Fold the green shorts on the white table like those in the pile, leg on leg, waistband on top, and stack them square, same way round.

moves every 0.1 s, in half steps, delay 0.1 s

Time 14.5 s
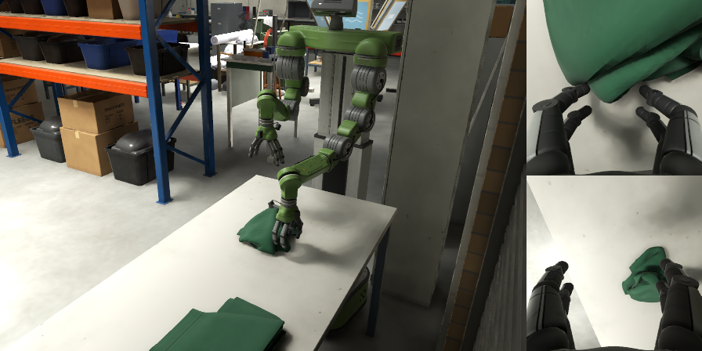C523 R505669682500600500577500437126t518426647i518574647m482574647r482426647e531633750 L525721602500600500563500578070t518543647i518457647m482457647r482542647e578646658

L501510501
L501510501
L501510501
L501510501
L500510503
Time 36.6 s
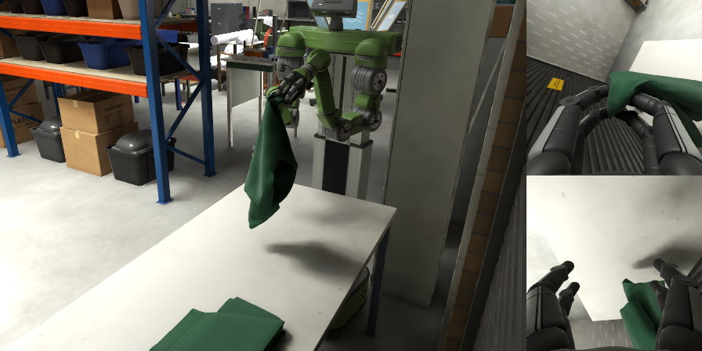C523 R508664672488594469587495452109t518437648i518562649m482562649r482438649e533646755 L516583602445537425483583553002t518510644i518493644m482491644r482507643e577630669

R507490482480490508500t500505499i500499499m500499499r500501499 L476496501
R509488483480490508500t500499499i500502498m500502498r500498498 L476498501499496501500
R510488482481490510500t500503500i500495500m500495500r500505500 L476498501
R510490482481490510500t500512500i500482500m500482500r500518500 L476496501499498501500
R509490483480490508500t500501499i500500499m500500499r500500499 L476496501501496501500
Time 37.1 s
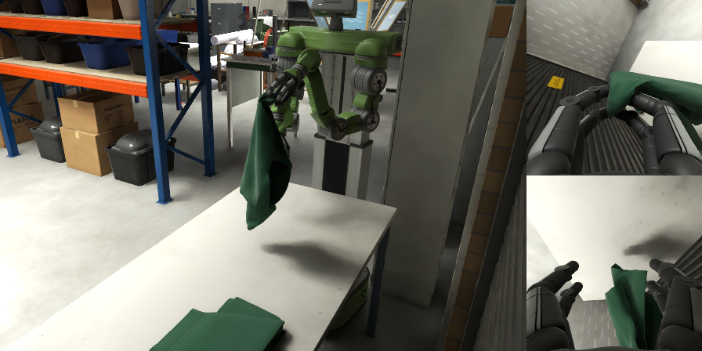C523 R510661666485586451592494461103t518441647i518559647m482559647r482441647e534651758 L509584602448537423481583553002t518510644i518493644m482491644r482507643e572628669

R509490483480490508500t500500499i500500499m500500499r500500499 L476498501
R507490482480490508500t500494499i500508498m500508498r500492498 L475498500499498501500
R507490482480490508500i500503499m500503499r500497499 L476498498499496501500
R509490483481490510500t500501500i500501500m500501500r500499500 L476498501
R510490482480490511500i500499500m500499500r500501500 L476496501
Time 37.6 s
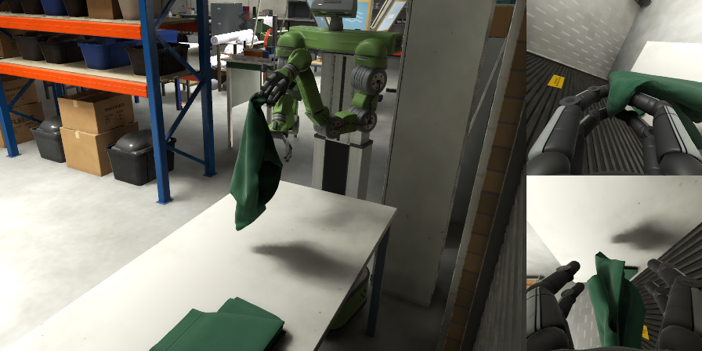C523 R512659661484576438595495469096t518444646i518556647m482556647r482444647e535655763 L502584601449537422480583552002t518510644i518493644m482491644r482507642e568627669

R510490482479490510500t500503500i500497500m500497500r500503500 L477496500499498501500
R509492483480490508500t500506501i500494501m500494501r500506501 L477496500500496500500
R507492485484492507500t500502500i500498500m500498500r500502500 L480498500500496500500
R506492489486494505500t500503500i500493500m500493500r500507500 L484498501
R506494492490494504500t500509500i500483500m500483500r500517500 L490498501
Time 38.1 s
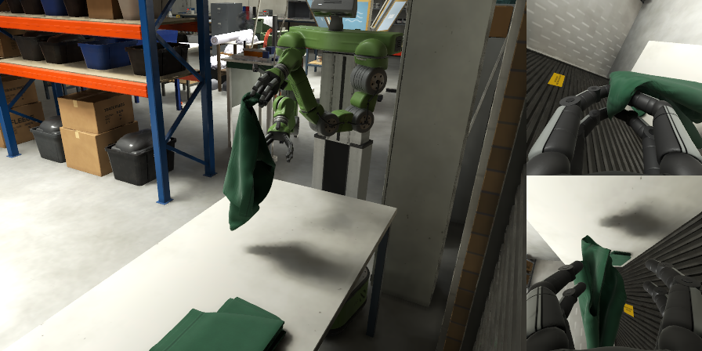C523 R514656655484562423598499479088t518448647i518553647m482553647r482447647e535658767 L495583600452537420479583552002t518510644i518493644m482491644r482507642e563624669

R504496496494496503500t500499500i500498500m500498500r500502500 L496496501500500503500
Ri500506500m500506500r500494500
hold
hold
L503498503
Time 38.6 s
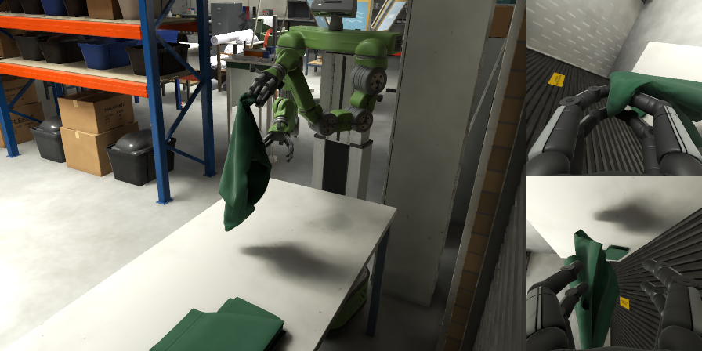C523 R514655654485558420598500482085t518448647i518549647m482549647r482451647e536659769 L493583600452537420478583552001t518510644i518493644m482491644r482507642e563624669

hold
hold
hold
hold
R504498504 L506498503
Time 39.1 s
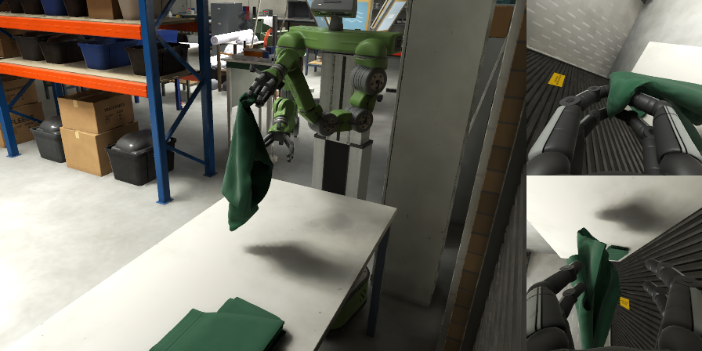C523 R514655654485558420598500482090t518447647i518553647m482553647r482447647e536659769 L493584600452537420478583552001t518510644i518493644m482491644r482507642e563624669

hold
hold
hold
hold
hold
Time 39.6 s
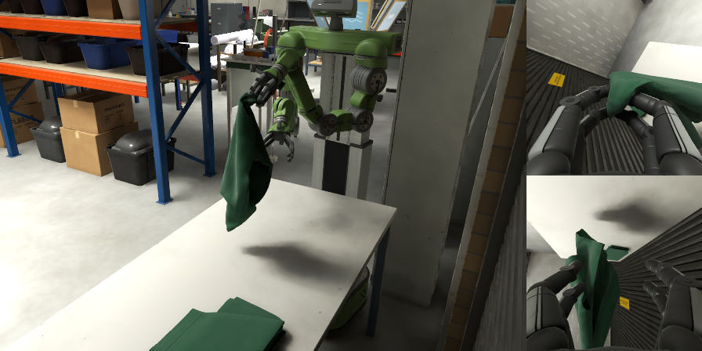C523 R515655654485558420598500482090t518447647i518553647m482553647r482447647e536659769 L494584600452537420478583552001t518510644i518493644m482491644r482507642e563624669

hold
hold
hold
hold
hold
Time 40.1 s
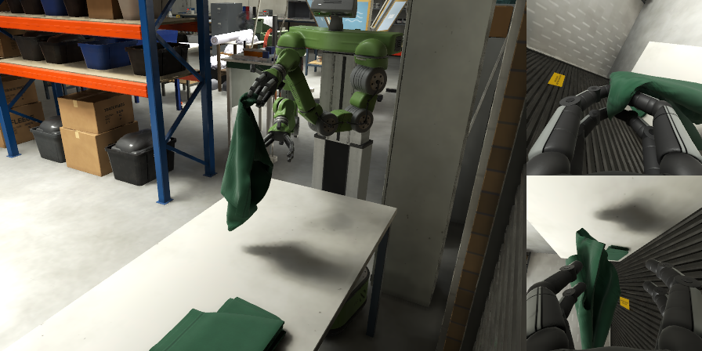C523 R515655654485558420598500482090t518447647i518553647m482553647r482447647e536659769 L494584600452537420478583552001t518510644i518493644m482491644r482507642e563624669

hold
hold
hold
hold
hold
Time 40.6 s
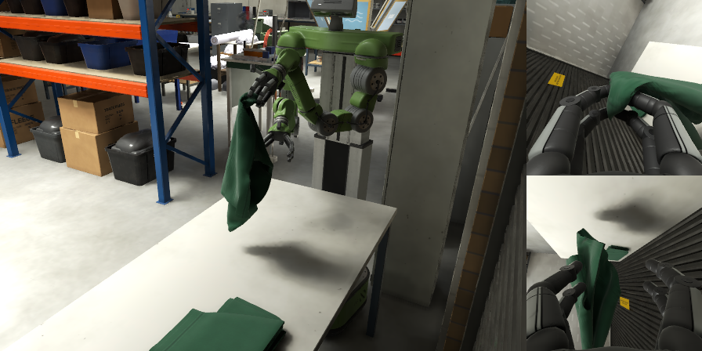C523 R515655654485558420598500482090t518447647i518553647m482553647r482447647e536659769 L494584600452537420478583552001t518510644i518493644m482491644r482507642e563624669

hold
hold
hold
hold
hold
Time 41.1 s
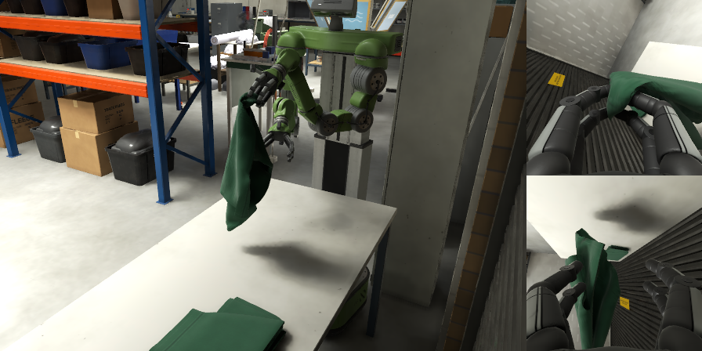C523 R515655654485558420598500482090t518447647i518553647m482553647r482447647e536659769 L494584600452537420478583552001t518510644i518493644m482491644r482507642e563624669

hold
hold
hold
hold
hold
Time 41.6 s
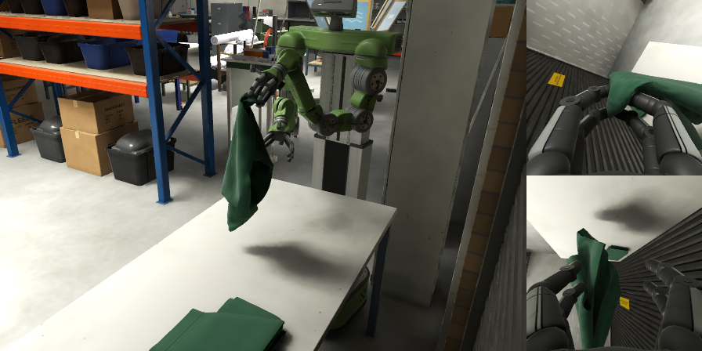C523 R515655654485558420598500482090t518447647i518553647m482553647r482447647e536659769 L494584600452537420478583552001t518510644i518493644m482491644r482507642e563624669

hold
hold
hold
R500496497499502501500 L500496500500496500500
R496494493496502501500i500499500m500499500r500501500 L496496499500494500500
R490490490494504503500 L490496498500492500500
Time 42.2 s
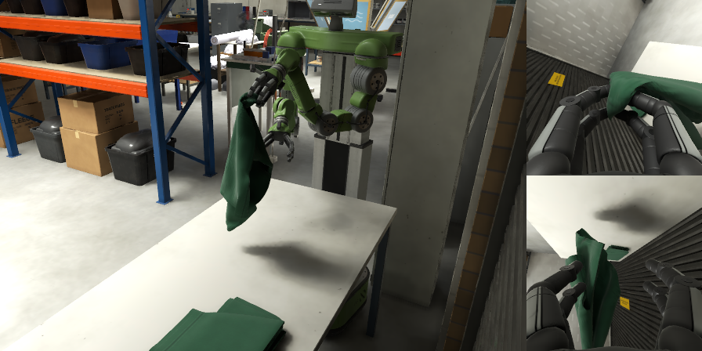C523 R514655654485558420598500481090t518447647i518553647m482553647r482447647e536659769 L494584600453537420477583551001t518510644i518493644m482491644r482507642e562624669

R487488487491506503500t500501500 L487496498500490500500
R486486486491506503500 L487494498499488501500
R485486484491506503500 L486492497500488503500
R485486484490506504500t500504500i500494500m500494500r500506500 L486492497500486503500
R486486483490506504500t500501500i500499500m500499500r500501500 L486494497500486500500
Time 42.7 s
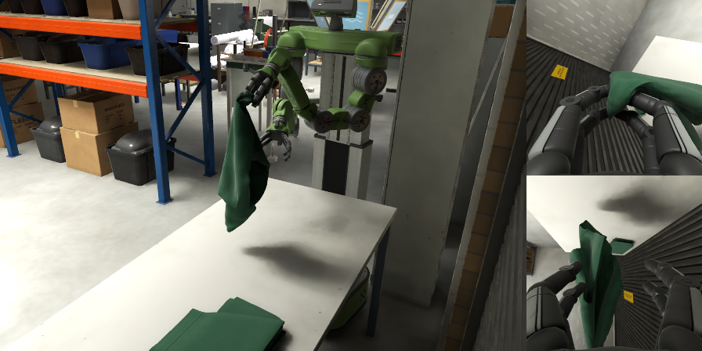C523 R510652650480552417597501477088t518448647i518553647m482553647r482448647e535660766 L490583599460537416473583549001t518510644i518493644m482491644r482507642e558621670

R486484483490506504500t500504500i500494500m500494500r500506500 L484494498500488500500
R485484481490506504500t500499500i500501500m500501500r500499500 L486494497499488501500
R483486483490508504500 L486494497499486501500
R485486484491508503500 L486494497500486500500
R486486483491506503500 L486492497501488501500
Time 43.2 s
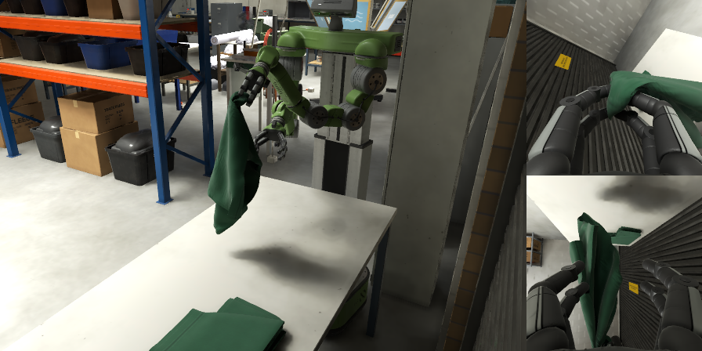C523 R505648645473544414596502471083t518450647i518549647m482549647r482451647e535661763 L486582597471537412467583545001t518510644i518493644m482491644r482506642e552616671

R486484483490506504500 L486492497500488503500
R486484483490506504500 L485494496499488501500
R486484483490506504500t500501500i500499500m500499500r500501500 L483492497499488501500
R483484483490506504500 L484492498499488501500
R483486483490506504500i500500499m500500499r500500499 L486494497499486501500
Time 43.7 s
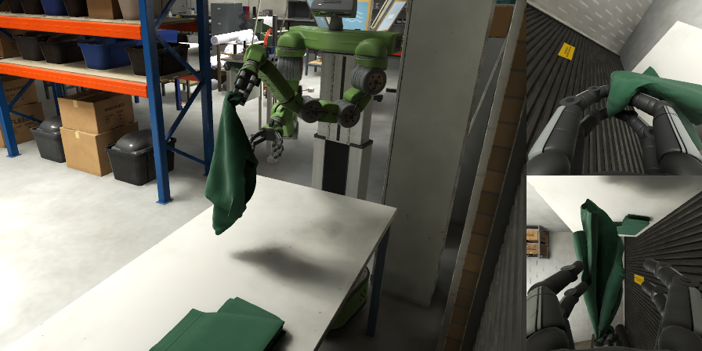C523 R501644640467536413594502466085t518450647i518550647m482550647r482450647e534662759 L481581596482537409462583541001t518510644i518493644m482491644r482506642e546610671

R486484483490508504500t500505500i500495500m500495500r500505500 L487494496501486501500
R486484483491508503500t500501500i500499500m500499500r500501500 L486492497501488501500
R486484483491506503500 L486492497499488501500
R486486483490506504500 L486494497499488501500
R486486483490506504500 L486494497499488501500
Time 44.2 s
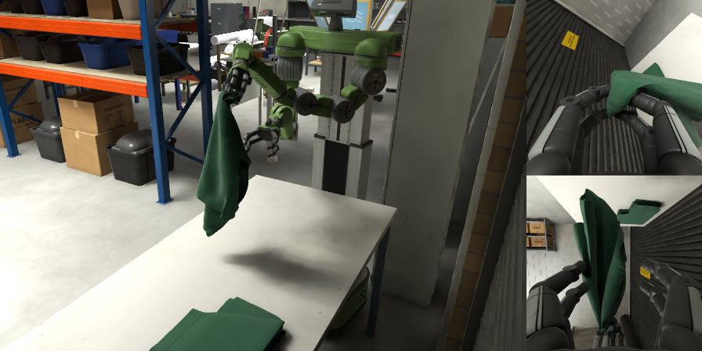C523 R496640635461528412592501460080t518452647i518548647m482548647r482452647e533662755 L476580594493537407458583536001t518510644i518493644m482491644r482506642e541602671

R486486483490506504500t500499500 L486494497501488501500
R486484483491506503500t500501500 L487494496501488501500
R488486484491506503500 L489492497499488501500
R492490489493504501500t500501500 L492494497499490501500
R494492491494504503500 L496494499
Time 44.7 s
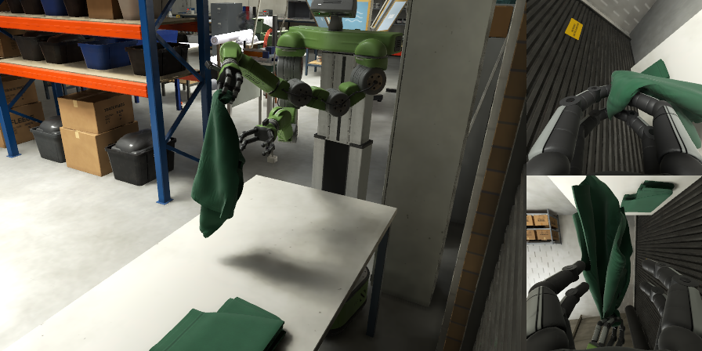C523 R492637631456520413589500455081t518452647i518548647m482548647r482452647e532663751 L473579593502537407454583532001t518510644i518493644m482491644r482506642e535593671

L500496500501498501500
hold
hold
L506496503499500501500
hold
